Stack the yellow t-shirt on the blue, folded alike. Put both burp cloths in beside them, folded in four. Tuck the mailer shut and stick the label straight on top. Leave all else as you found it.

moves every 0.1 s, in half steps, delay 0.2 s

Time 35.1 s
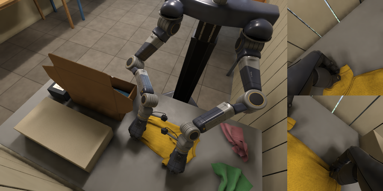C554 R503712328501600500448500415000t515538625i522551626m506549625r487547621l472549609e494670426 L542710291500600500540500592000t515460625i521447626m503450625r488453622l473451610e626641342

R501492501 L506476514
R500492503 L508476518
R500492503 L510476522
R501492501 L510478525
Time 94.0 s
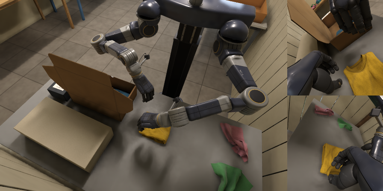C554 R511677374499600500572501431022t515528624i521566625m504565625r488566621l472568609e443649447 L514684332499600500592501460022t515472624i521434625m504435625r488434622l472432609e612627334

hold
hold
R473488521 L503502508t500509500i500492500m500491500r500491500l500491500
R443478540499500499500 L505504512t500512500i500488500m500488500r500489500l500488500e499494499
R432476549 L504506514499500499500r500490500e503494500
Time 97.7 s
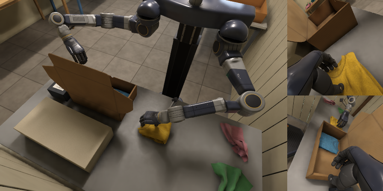C554 R415665429500600500572500431022t515528624i521566625m504565625r488566621l473568609e450636490 L519706347500600500591500459046t515484624i521423625m504423625r488422622l472420609e616636336

L503512500
L501512501
L501510501
hold
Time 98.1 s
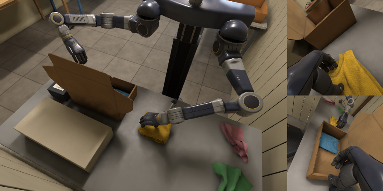C554 R415665429500600500572500431022t515528624i521566625m504565625r488566621l473568609e450636490 L519709346500600500591499459046t515484624i521423625m504423625r488422622l472420609e616638337

hold
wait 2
L501502501
L501506501
hold
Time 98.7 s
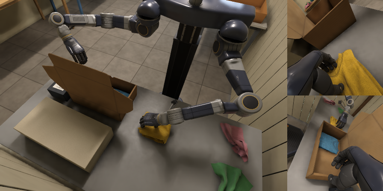C554 R415665429500600500572500431022t515528624i521566625m504565625r488566621l473568609e450636490 L519710346500600500591500459046t515484624i521423625m504423625r488422622l472420609e616639337

L503502500
L503502500
L504504501
hold
L501504501t499500500
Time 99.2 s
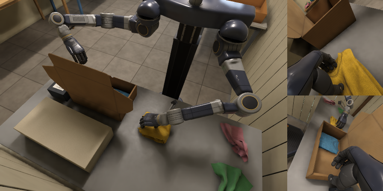C554 R415665430500600500572500431022t515528624i521566625m504565625r488566621l473568609e450636490 L519711346500600500591499459046t515484624i521423625m504423625r488422622l472420609e616640337

hold
L503504500
L503506500
hold
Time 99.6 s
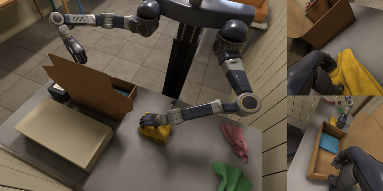C554 R415665430500600500572500431022t515528624i521566625m504565625r488566621l473568609e450636490 L519711346501600500591499459046t515484624i521423625m504423625r488422622l472420609e616640337

hold
Lt500500501
Lt500499501i500501500m500501500r500501500
Lt500495500i500505500m500505500r500505500l500504500
hold
Lt500494500i500505500m500505500r500505500l500504500
L503504503i500505500m500505500r500505500l500504500
R501498501 Lt500495500i500505500m500505500r500505500l500504500
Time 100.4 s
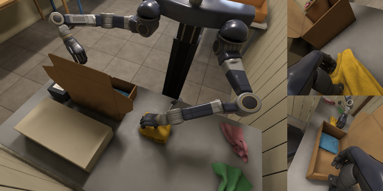C554 R415665429500600500572500431022t515528624i521566625m504565625r488566621l473568609e450636490 L519711346501600499591499459038t515482625i521428625m504429625r488428622l472425609e616640337

L501506501t500494500i500505500m500505500r500505500l500504500
Lt500493499i500505500m500505500r500505500l500505500
Lt500493499i500505500m500505500r500505500l500505500
Lt501493500i500505500m500505500r500505500l500505500
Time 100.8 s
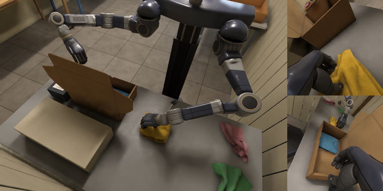C554 R415665430500600500572500431022t515528624i521566625m504565625r488566621l473568609e450636490 L519711346501600499591499459028t514478625i521435625m504435625r488434622l472431610e616639337

Li500506500m500505500r500505500l500506500
Lt501494500i500506500m500505500r500506500l500506500
Lt500498500i500506500m500505500r500506500l500506500
Lt500499499i500507499m500506499r500506500l501506500
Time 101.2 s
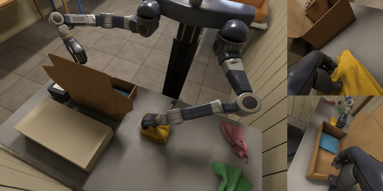C554 R415665430500600500572500431022t515528624i521566625m504565625r488566621l473568609e450636490 L519711346501600499591499459020t515476625i521441626m504441626r488441622l472438610e616640337

Li500507499m500506499r500506500l501506500
Li500506500m500505500r500506499l500506500
L504504501i500505500m500505500r500506499l500506500
Li500507499m500505500r500506500l500506499
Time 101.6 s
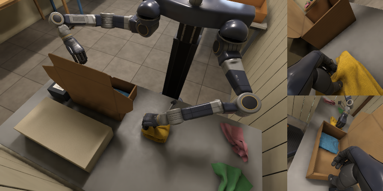C554 R415665430500600500572500431022t515528624i521566625m504565625r488566621l473568609e450636490 L519711346501600500591499459015t514477624i521447626m504447626r487448622l472446610e616640337

L504506501m500506499r500504500
Lt501487498i499506498m500503498
Lt503473493i498512495m500505497
Lt505461486i497519491m501508495
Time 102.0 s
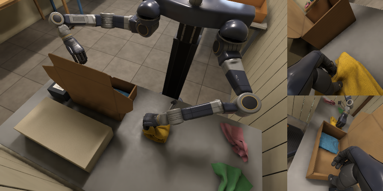C554 R415665430500600500572500431022t515528624i521566625m504565625r488566621l473568609e450636490 L519711347500600500591499459010t514476624i521451625m504451625r487452622l472451609e616640337

L503506500t505462484i498521489m501510495
Lt505463484i498522489m501511495
Lt505462484m501512495
hold
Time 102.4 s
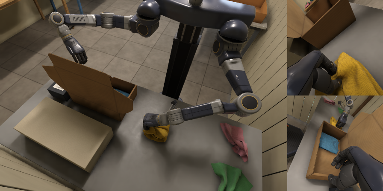C554 R415665430500600500572500431022t515528624i521566625m504565625r488566621l473568609e450636490 L519711346500600500591499459005t514471624i521451625m503451625r487452622l472451609e616640337

Lt505462483m502512494
hold
hold
Lt505461483
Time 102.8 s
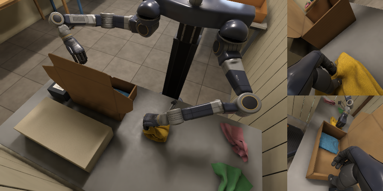C554 R415665430500600500572500431022t515528624i521566625m504565625r488566621l473568609e450636490 L519711346500600500591499459004t515471624i521451625m503452626r487452622l472451609e616640337

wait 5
L501504501
hold
hold
L504506501
hold
hold
hold
hold
L506490500
L508482500
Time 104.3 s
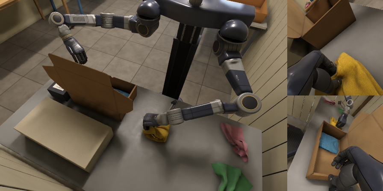C554 R415665430500600500572500431022t515528624i521566625m504565625r488566621l473568609e450636490 L519711346500600500591500459004t514470624i521451625m502452626r487452622l472451609e616640337

L510478498501498501500
L510474498
L513472498
L514474496
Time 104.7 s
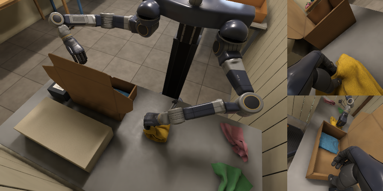C554 R415665429500600500572500431022t515528624i521566625m504565625r488566621l473568609e450636490 L520707346500600500592500460004t514470624i521451625m502452626r487452622l472451609e618638337

L514476496
L514478496e513484498
L517478496e514486499
L517478496e511486499
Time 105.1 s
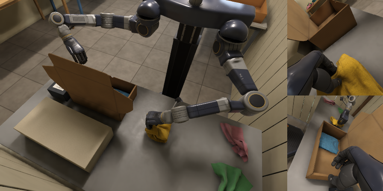C554 R415665430500600500572500431022t515528624i521566625m504565625r488566621l473568609e450636490 L523701345500600500592500460004t514470624i521451625m502452626r487453622l472451609e621635336

L514476496
L515476498
L517476496
L518474495500498500500
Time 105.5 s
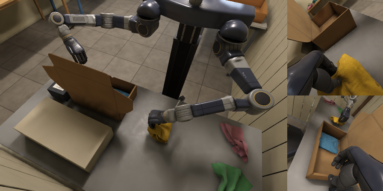C554 R415665430500600500572500431022t515528624i521566625m504565625r488566621l473568609e450636490 L526697344500600500592500460004t514470624i521451625m502452626r487453622l472451609e625632337

L520474496
L518474498500498500500
L518474498500496500500
L520474496e519484503
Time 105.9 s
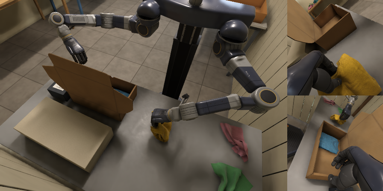C554 R415665430500600500572500431022t515528624i521566625m504565625r488566621l473568609e450636490 L530691343500600500592500461004t514470624i521451625m502452626r487453622l472451609e629630337

L520474496e519482503
L517476496500498500500e516486503
L510486498e507490501
hold
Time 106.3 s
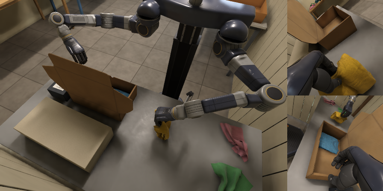C554 R415665430500600500572500431022t515528624i521566625m504565625r488566621l473568609e450635490 L533686342500600500593500463004t514470624i521451625m502452626r487453622l472451609e633626338

hold
hold
hold
hold
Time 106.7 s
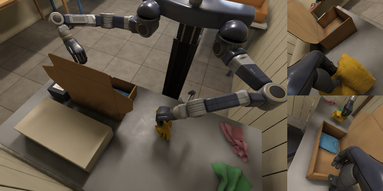C554 R415665429500600500572500431022t515528624i521566625m504565625r488566621l473568609e450636490 L533685342500600500593500463004t514470624i521451625m502452626r487453622l472451609e633625338

hold
hold
hold
hold
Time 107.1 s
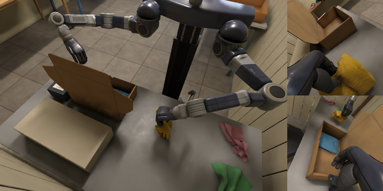C554 R415665430500600500572500431022t515528624i521566625m504565625r488566621l473568609e450636490 L533685342500600500593500463004t514470624i521451625m502452626r487453622l472451609e633626338

L503498503
hold
hold
hold
hold
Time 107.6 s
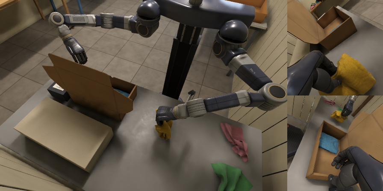C554 R415665430500600500572500431022t515528624i521566625m504565625r488566621l473568609e450636490 L533685342500600500593500463004t514470624i521451625m502452626r487453622l472451609e633625338

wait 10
L502478507500494500500
L501458514500488500500
L499452516500484500500
L499452516500484500500
L499452516500486500500e504460501
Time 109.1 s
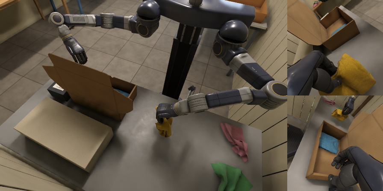C554 R415665430500600500572500431022t515528624i521566625m504565625r488566621l473568609e450636490 L533678344500600500596500470004t514470624i521451625m502452626r487453622l472451609e634621338

L499454516500486500500e506454503
L499452516500486500500e500458503
L498454517500484500500e499458504
L490464523500480500500
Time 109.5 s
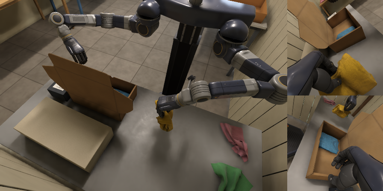C554 R415665430500600500572500431022t515528624i521566625m504565625r488566621l473568609e450636490 L532666348500600500598500483004t513470624i521451625m502452626r487453622l472451609e635611339

L479474529500476500500
L473478533500474500500
L473480533500474500500e464462498
L473480533500474500500e460480494
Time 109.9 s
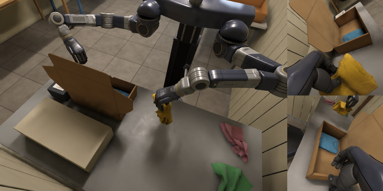C554 R415665430500600500572500431022t515528624i521566625m504565625r488566621l473568609e450636490 L527660354500600500600500501004t513470624i521451625m502451626r487453622l472451609e631600339

L473480533501474501500e456490493
L475480531501474501500e452490494
L472480531500474500500e446486494
L466486532500472500500e432490495
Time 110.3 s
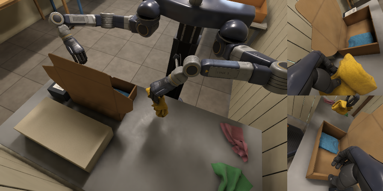C554 R415665430500600500572500431022t515528624i521566625m504565625r488566621l473568609e450636490 L521656360500600500598500518004t512470624i521451625m502451626r487453622l472451609e622596338

L462494533500472500500e420500496
L459498533500472500500
L457498534500472500500
L458498532500472500500e414500509
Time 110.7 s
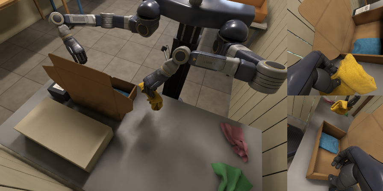C554 R415665430500600500572500431022t515528624i521566625m504565625r488566621l473568609e450636490 L511655368500600500591500540004t511470624i521451625m502451627r487453622l472451609e605595337

L459498533500472500500e416514510
L459498533500474500500e416508519
L459498533500474500500
L458498532499472501500
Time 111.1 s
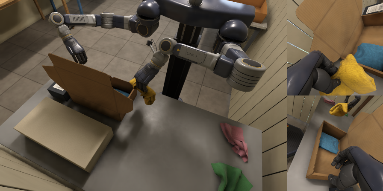C554 R415666430500600500572500431022t515528624i521566625m504565625r488566621l473568609e450636490 L503655374500600500583499556004t511470624i521452625m502451627r487452622l472451609e587595340

L458498532499472501500t509461483
L456500531500476500500
L455502529500478500500e433500542
L453502528500478500500e437500546
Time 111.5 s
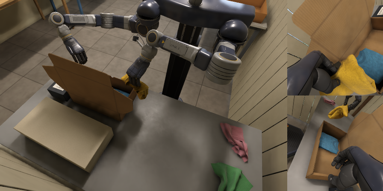C554 R415665430500600500572500431022t515528624i521566625m504565625r488566621l473568609e450636490 L492654381500600500570500572003t510470624i521452625m502451627r487452622l472451609e570595348

L453502528499478501500e439508547
L455502527499478501500e445510547
L455502527500480500500e446510551
L455504527500480500500e448514555
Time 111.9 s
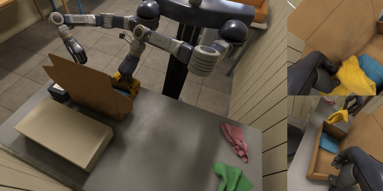C554 R415665430500600500572500431022t515528624i521566625m504565625r488566621l473568609e450635490 L480655388500600500555500584003t509470624i521452625m502450627r487452622l472451609e556596358

L456504528500480500500e452516556
L467514522500484500500
L478526515499490501500
L484532509499492501500
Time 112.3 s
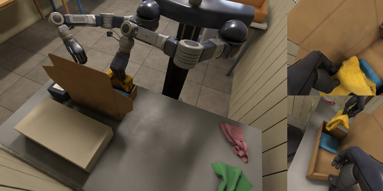C554 R415665430500600500572500431022t515528624i521566625m504565625r488566621l473568609e450636490 L471657392501600500544499590003t509470624i521452625m502450627r487452622l472451609e546600369

L486534509
L491542508501496501500
L497550506e491526508
L501554501e493524505
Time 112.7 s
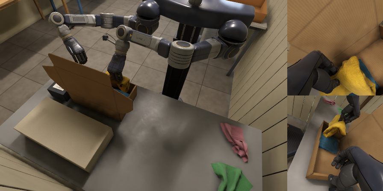C554 R415665429500600500572500431022t515528624i521566625m504565625r488566621l473568609e450636490 L468666394500600500540500592003t508470624i521452625m502450627r487452622l472451609e542605373

L501550501e493526505
L501530501e497516503
Le496508504
hold
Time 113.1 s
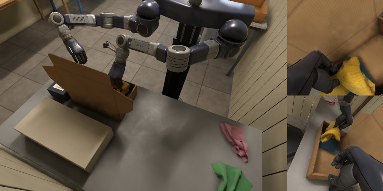C554 R415666430500600500572500431022t515528624i521566625m504565625r488566621l473568609e450635490 L467676394500600501540500592003t508470624i521453625m502450627r487452622l472451609e541610374

hold
hold
hold
L504498501
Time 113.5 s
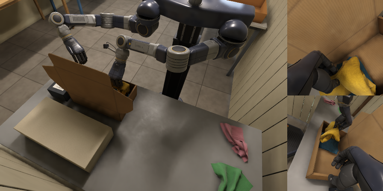C554 R415665430500600500572500431022t515528624i521566625m504565625r488566621l473568609e450636490 L467676394500600500540500592003t508470624i521453625m502450627r487452622l472451609e541610374

hold
hold
hold
hold
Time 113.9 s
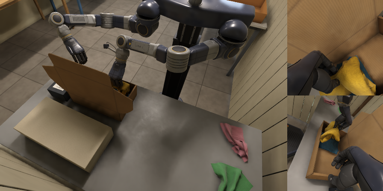C554 R415665430500600500572500431022t515528624i521566625m504565625r488566621l473568609e450636490 L467676394500600501540500592003t508470624i521453625m502450627r487452622l472451609e541610374

hold
hold
hold
hold
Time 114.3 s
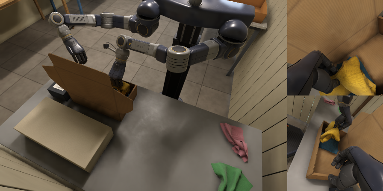C554 R415665430500600500572500431022t515528624i521566625m504565625r488566621l473568609e450636490 L467676394500600501540500592003t508470624i521453625m502450627r487452622l472451609e541610374

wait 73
L504510501
L504520501
L503524503
L503522503
L503522503497500500500
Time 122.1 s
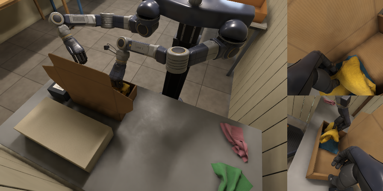C554 R415665430500600500572500431022t515528624i521566625m504565625r488566621l473568609e450636490 L467680395500600501540499592003t508470624i521453625m502450627r487452622l472451609e541612374

L503522503
L501520499e499506504
L498518490
L496516486
